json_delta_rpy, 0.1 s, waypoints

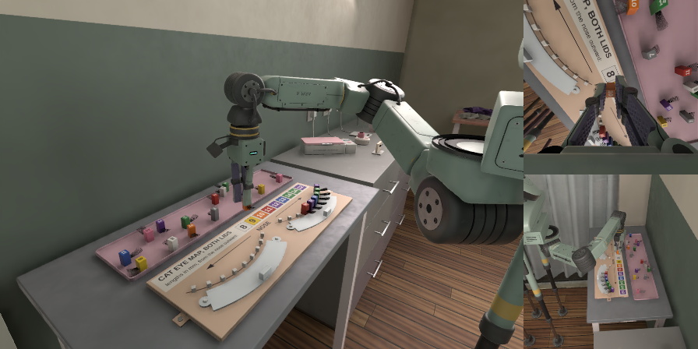R 642 53 85, 1 1 -100, 93 -37 0, 14. Base. Camera 243 509 391, 56 -74 -38, -79 -61 1

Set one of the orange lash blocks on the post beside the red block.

{"arm": {"position": {"x": -49.5, "y": -71.5, "z": 0.0}, "rotation": {"roll": -0.2, "pitch": 0.5, "yaw": -0.7}, "grip": 0.07}, "base": {"forward": 0.2, "left": 0.2, "turn_left": 0.0}}
